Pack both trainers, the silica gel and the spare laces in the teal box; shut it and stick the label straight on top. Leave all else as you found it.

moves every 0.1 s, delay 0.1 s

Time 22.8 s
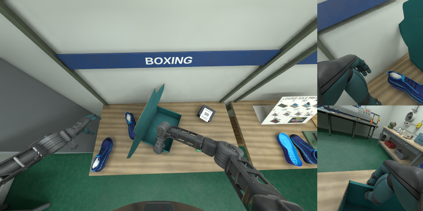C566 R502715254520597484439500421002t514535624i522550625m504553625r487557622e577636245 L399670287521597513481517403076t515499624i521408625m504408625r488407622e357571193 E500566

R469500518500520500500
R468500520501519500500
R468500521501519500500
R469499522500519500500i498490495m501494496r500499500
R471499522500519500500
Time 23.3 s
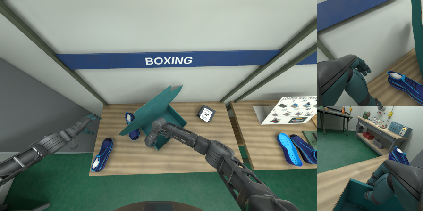C566 R486715264514597478415500447002t515535624i522550625m503552625r488554621e567637246 L399670287521597513481517403076t515499624i521408625m504408625r488407622e357571193 E500566

R472500522501519500500
R473500521501520500500
R475500521501520501500
R478500520500519501500r501497499
R482500518500519500500
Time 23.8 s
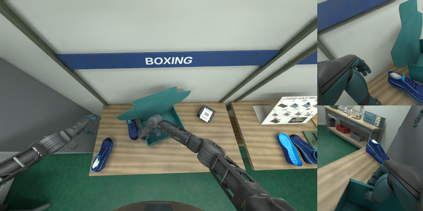C566 R471715275505597475402500479002t515535624i521551625m504553625r487555621e559637247 L399669287521597513481517403076t515499624i521408625m504408625r488407622e357571193 E500566

R485500516501519500500
R490501513501519500500
R494501509500516500500
R496501506500511500500
R498501503500506500500
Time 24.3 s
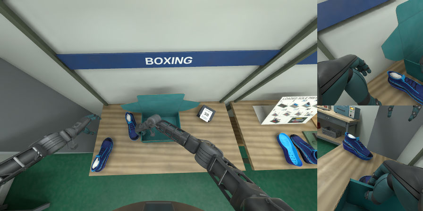C566 R465715282497597474401500510002t515535624i521551625m504553624r488554621e558638245 L399670287521597513481517403076t515499624i521408625m504408625r488407622e357571193 E500566

hold
hold
R501502500t503514495i499492497m501495498r500499499 L506503503500503502500
Rt501505499i500497499m500498499r500499500 L512506505500508505500
Rt500499500i500501500m500501500r500501500 L518509508500512507500
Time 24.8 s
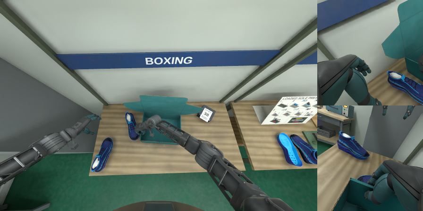C566 R464715283496597475401500514002t515535624i521551625m504553624r488554621e558638245 L401670288520597512478517404076t515499624i521408625m504408625r488407622e357572196 E500566

Rt500497500i500503500m499503500r500503500 L521513508500515509500
R501502500t500495500i500505500m500505500r500505500 L523515509501516509500
R500499500t500499500i500506500m500505500 L523516509501516509500
R500487501t500493500i500511500m500510500r500510500 L523517510501516509500
R502474503r500508500 L523519510502516508500
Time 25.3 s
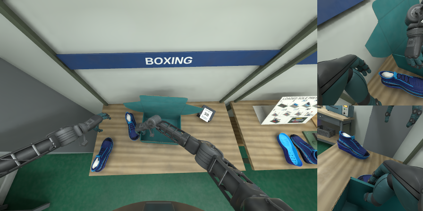C566 R464715282497597475401500514012t515531624i521557625m504558624r488559621e559638245 L411678293507599510450512414076t515499624i521408625m504408625r488407622e357575213 E500566

R512465504501502502500t500483501i500519501m500515501r500516500e526501497 L523521510502517508500
R523463503501505505500t500474501i500527501m500526501r500520501 L523523509502517508500
R540475501501509507500i500526500m501524501r500525500 L524524510503516508500
R552488499501512509500m501518500 L524526509504516508500
R557497497501513510500t500495499 L525528509505516507500
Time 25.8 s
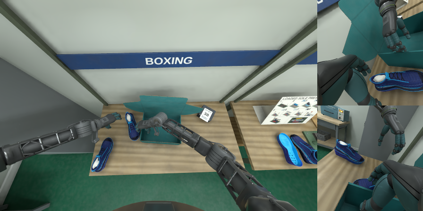C566 R476700284487597477403492523070t515504625i521589626m504588626r488587622e580640238 L423690298495599514426506434076t515499624i521408625m504408625r488407622e363581232 E500566

R558499497501513510500 L525529510506516507500
R557499498501514509500 L525529510507516507500
R557500497500514508500 L525529510507515507500
R556500496500514506500 L521524508506511506500
R556500496500515505500 L516517507505508504500
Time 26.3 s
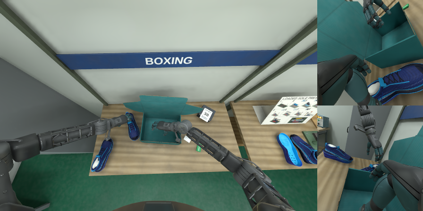C566 R505698283467593485414477546076t515501624i521592625m504592625r488593621e606635219 L436705304488596527409501458076t515499624i521408625m504408625r488407622e372594243 E500566

R556500496499515505500 L508509503503504502500
R555500496499515504500
R555500496499515503500 L499500500501500500500
R554500495499516502500
R555500495498516501500
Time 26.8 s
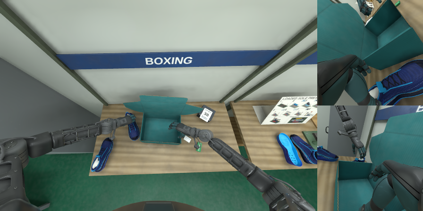C566 R534698281457590494432472568076t515501624i521592625m504592625r488593621e622623202 L439708305487594531407500463076t515499624i521408625m504408625r488407622e373598243 E500566

R555500495498516500500
R554500495498517499500
R554501494498517498500
R554500495499517497500
R553500495499518496500
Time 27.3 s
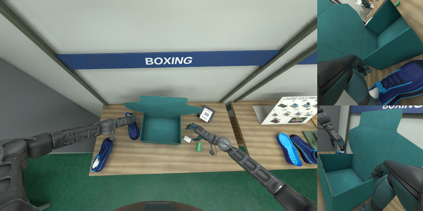C566 R563698279458591504455475586076t515501624i521592625m504592625r488593621e630611190 L439708305488594531407500463076t515499624i521408625m504408625r488407622e373598243 E500566

R552500495499518495500
R552499495500518494500
R551499495500517493500
R548500495500516493500
R539499498501514494500
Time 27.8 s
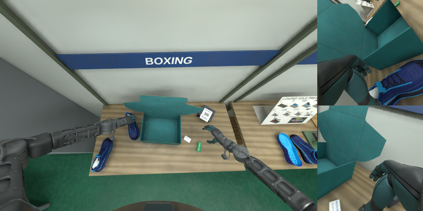C566 R591698277470594515483479596076t515501624i521592625m504592625r488593621e634599182 L439708305488594531407500463076t515499624i521408625m504408625r488407622e373598243 E500566

R528500497500511495500e507484502
R515500499e506489506
Re503495504
hold
hold
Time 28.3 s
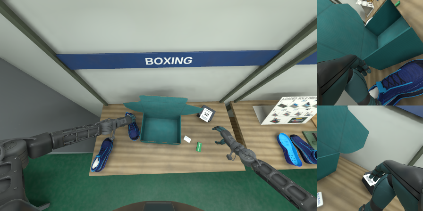C566 R601698277478596519494479598076t515501624i521592625m504592625r488593621e636595183 L439708305487594531407500463076t515499624i521408625m504408625r488407622e373598243 E500566

L500510502
L499521503
L499530503
L499533504t500494500i500507500m500506500r500506500
L499531504t500488500i500513500m500512500r500512500
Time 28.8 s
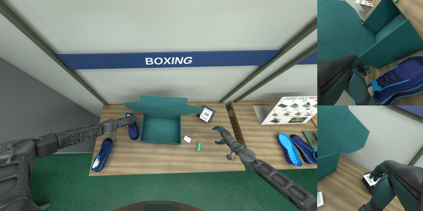C566 R601698277478596519494479598076t515501624i521592625m504592625r488593621e636595183 L438717307487594531407500463076t515499624i521408625m504408625r488407622e378606243 E500566

L499526503i500513500m500512500r500512500
L498520503t500489500i500512500m500512500r500512500
L499516502t500490500i500512500m500512500r500512500
L499509501t500490500i500502500m500512500r500512500
Lt501495500i500503500m500500499r500504500
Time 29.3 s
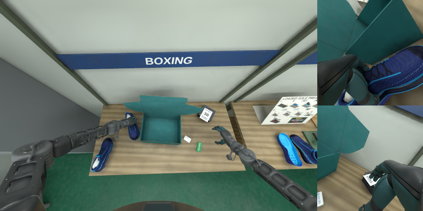C566 R601698277478596519494479598076t515501624i521592625m504592625r488593621e636595183 L438728308488594531407501463046t514486625i521424626m504426626r488426622e383614243 E500566

Lt502479496i500510498m500502498
L498504499t504466491i500518496m500506497r500500499
Lt504463489i500521495m500509497r500506499
Lt504463488i499525494m500513497
hold
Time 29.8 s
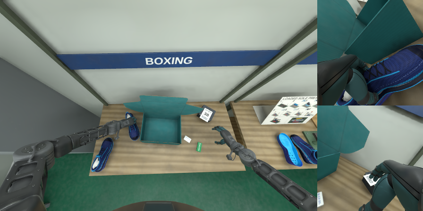C566 R601698277478596519494479598076t515501624i521592625m504592625r488593621e636595183 L438728308488594531407500463040t514481624i521425625m504427625r487429622e383614243 E500566

Lr501506499
Lm501511497r501506498
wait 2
L498490499
L497475498499498500500
L493458498499494500500
L491448496499489500500
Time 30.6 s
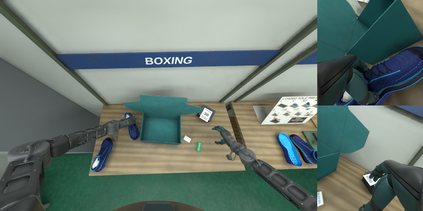C566 R601698277478596519494479598076t515501624i521592625m504592625r488593621e636595183 L437722308487594530408500461040t516481624i520425625m504428625r488431621e378606243 E500566

L493444493499486500500
L500444493499485500500
L510448494498483500500r500503500
L519453495498482500500e494488497
L530462496499481500500e503499507
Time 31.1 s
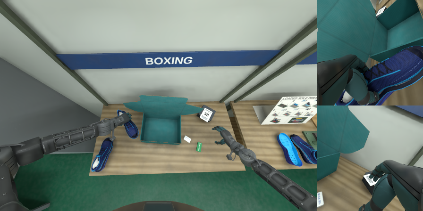C566 R601698277478596519494479598076t515501624i521592625m504592625r488593621e636595183 L437694304479595524422498437040t517481624i520425625m504428625r488431621e368593237 E500566

L538469498500481500500e512510516
L546478499500481500500t501464488r500505499e523520525
L550485501500481501500e533526532
L554493502500481501500e544531535
L556498503500481501500e552533534
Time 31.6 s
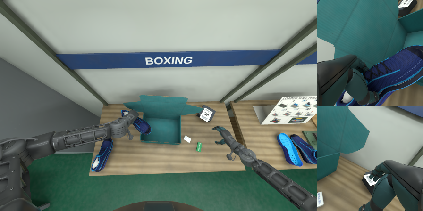C566 R601697277478596519494479598076t515501624i521592625m504592625r488593621e636594183 L459681304472595515448498414040t516481624i520425625m504428625r487431621e381604250 E500566

L556502505501481500500e558532530
L555506507501482500500e563530525
L554509508501482501500e566528519
L552510509501482501500e567524514
L543510508501485500500t500464488e557517508
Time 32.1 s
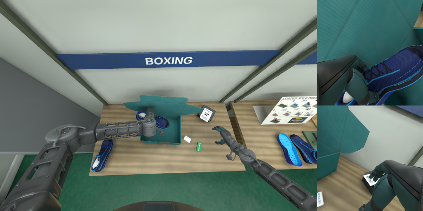C566 R601698277478596519494479598076t515501624i521592625m504592625r488593621e636595183 L488684307467594505480498402040t517481624i520425625m504428625r487431621e414619262 E500566

L531508507501489500500
L516504504501494500500
hold
hold
hold
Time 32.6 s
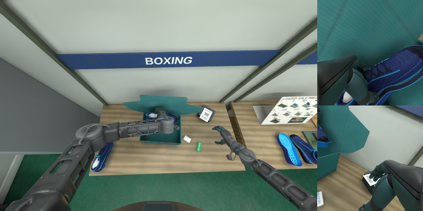C566 R601698277478596519494479598076t515501624i521592625m504592625r488593621e636595183 L499687309466594502494500400040t516481624i520425625m504428625r487431621e426622263 E500566

L499513502500502500500
L499528503500503500500t499464488i501523494m500509498
L499539501
L501543500500501499500e511510492
L501546500e514510492
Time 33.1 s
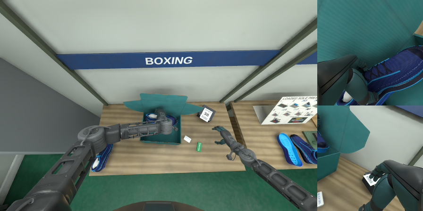C566 R601698277478596519494479598076t515501624i521592625m504592625r488593621e636595183 L498699309466594503491500400040t514481624i522426625m504427625r487430622e429626260 E500566

L500546501e517511490
L500543500e518511489
L500539500e518510490
R500500500 L500531500e516507492
L500523500t501472493i499517496m501508498r500504499
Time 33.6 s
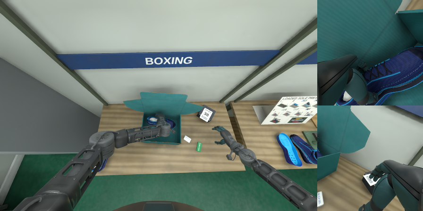C566 R601698277478596519494479598076t515501624i521592625m504592625r488593621e636595183 L498722309466594503491500400040t514481624i522426625m504427625r487430622e439631255 E500566

L501516500t500490498i500506499m500503499r500502500
L500512500t500501500i500499500m500499500r500499500
L500506499t500503500i500497500m500497500r500497500
L499505496t501503500i500494500m500494500r500494500
L499504495t502507500i500489500m500489500r500488500
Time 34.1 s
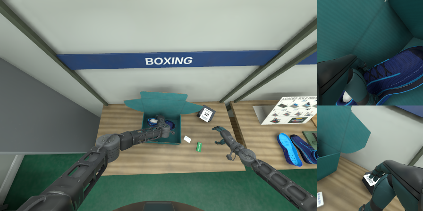C566 R601698277478596519494479598076t515501624i521592625m504592625r488593621e636595183 L498728310467594503491500400047t513486624i522423625m504425625r487428622e442632253 E500566

L499502495t502506500i500490500m500489500r501489500
Lt501503500i500492500m500491500r500493500
Lt500499500i499502500m500497500r500498500
Lm500501500
Lt500498500i500505500r500501500
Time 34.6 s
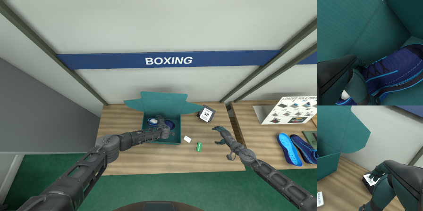C566 R601698277478596519494479598076t515501624i521592625m504592625r488593621e636595183 L498729308467594503491500400061t515490624i521414625m504414625r487416622e441632253 E500566

L500498500i500503500m500502500
L499486500m500502500
L499472500
L499457501e476489513
L497450499500499500500t500506500i500494500m500494500r500494500e474487514
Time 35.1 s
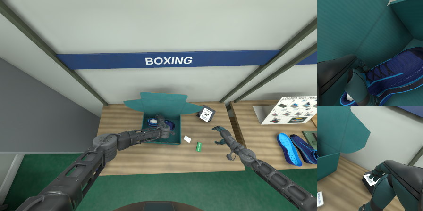C566 R601698277478596519494479598076t515501624i521592625m504592625r488593621e636595183 L498721308467594503491500400057t515489624i521418625m504417625r487417622e435630256 E500566

L485455491499495500500t500510500i500490500m500490500r500490500e468490508
L470467482498491500500t500509500e464495499
L459481476498487499500e461498492
L453491474498485499500e461500486
L451497472498484500500e462500483
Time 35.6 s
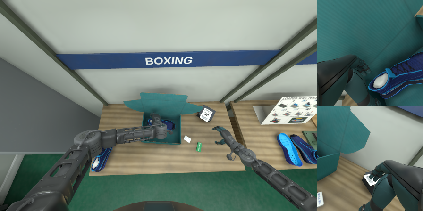C566 R601697277478596519494479598076t515501624i521592625m504592625r488593621e636595183 L485703300469595497505498400076t515499624i521408625m504408625r487408622e415627255 E500566

L450498472497484500500e463499481
L451498473498483500500e464497480
L450498473498483500500e464495479
L451498472498483500500e465493478
L450498473498483501500e466491477
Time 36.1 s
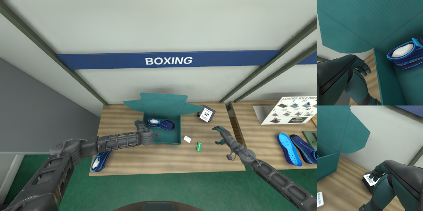C566 R601698277478596519494479598076t515501624i521592625m504592625r488593621e636595183 L459702285472595485534495406076t515499624i521408625m504408625r487407622e396625244 E500566

L450499474499483501500e468490477
L450500473499482501500e469488476
L450501473499482501500e471486476
L450501474499482501500e472483476
L451502474499481501500e474482477
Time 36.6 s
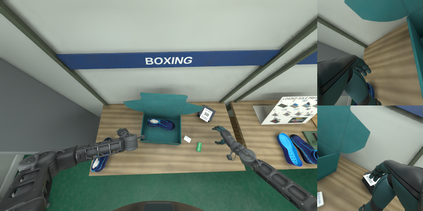C566 R601697277478596519494479598076t515501624i521592625m504592625r488593621e636595183 L433701270478594475562494422076t515499624i521408625m504408625r487407622e380618231 E500566

L451503473500481502500e476481478
L452505473500481502500
L453505474500481502500
L455506475501481502500
L457508476502481502500
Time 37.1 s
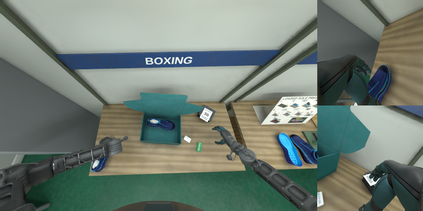C566 R601698277478596519494479598076t515501624i521592625m504592625r488593621e636595183 L408703256486594469586496448076t515499624i521408625m504408625r487407622e368608219 E500566

L459509476502481501500
L461509478502481501500
L468508481501484502500
L478506486501489501500
L489504493500494501500
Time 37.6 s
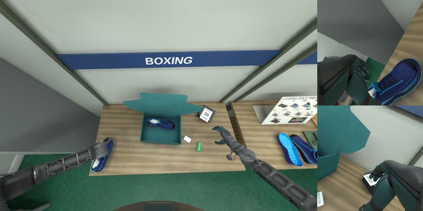C566 R601698277478596519494479598076t515501624i521592625m504592625r488593621e636595183 L389707244493595469598500478076t515499624i521408625m504408625r487407622e364600213 E500566

L496501498500498500500
hold
L500500500
hold
hold
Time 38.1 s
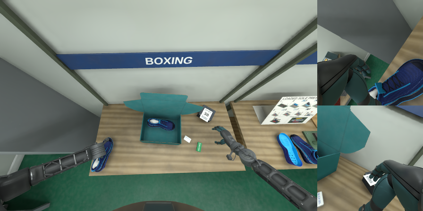C566 R601698277478596519494479598076t515501624i521592625m504592625r488593621e636595183 L387708243494595469598500481076t515499624i521408625m504408625r487407622e363600213 E500566

L500510499
L499521497
L500530496e509518505
L500533496t500493500i500506500m500506500r500505500e511520506
L500531497t500487500i500512500m500512500r500511500
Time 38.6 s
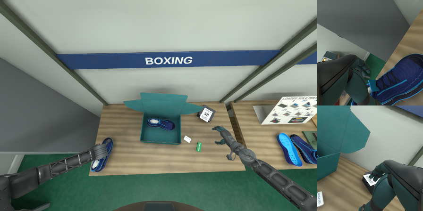C566 R601697277478596519494479598076t515501624i521592625m504592625r488593621e636595183 L387719242494595469598500481074t515498624i521409625m504408625r487408622e367606215 E500566

L500526496t500487500i500512500m500512500r500512500
L499520497t500488500i500512500m500512500r500512500
L499515499t500490500i500512500m500512500r500512500
L499509499t501503500i500512500m500512500r500512500
Lt502495500i500503500m500500499r500504500
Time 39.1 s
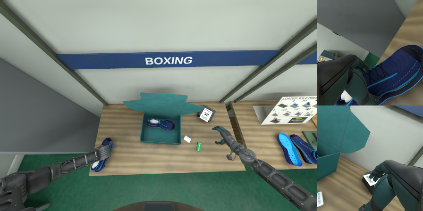C566 R601697277478596519494479598076t515501624i521592625m504592625r488593621e636595183 L386728241494595469598500481047t513488624i521425626m504427626r487428622e370612215 E500566

Lt504477496i500508498m500500498
Lt505460490i500513496m500502498
Lt506459489i500518496m501508498
Lt506461489i500523495m501512497r500502500
Li500524494r500503500
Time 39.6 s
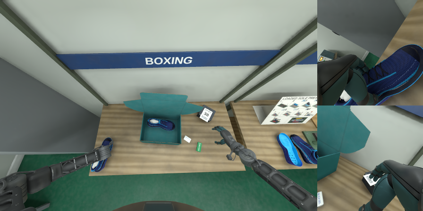C566 R601697277478596519494479598076t515501624i521592625m504592625r488593621e636595183 L387728241494595469598500481042t513483624i521425625m504427624r487429622e370612215 E500566

Lm500512497
hold
Lr500506498
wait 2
L502490500500501500500
L505477502500503499500
L514465509500508497500
L523459515500514495500
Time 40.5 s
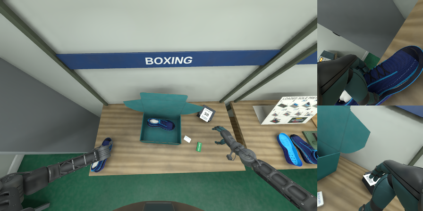C566 R601697277478596519494479598076t515501624i521592625m504592625r488593621e636595183 L388722241495595469598498478041t516483624i521425625m504428625r487432621e367607214 E500566

L530459518500517495500
L532461518499517495500
L535465519500517494500
L537468520501518494500
L539471520501518495500e502499511
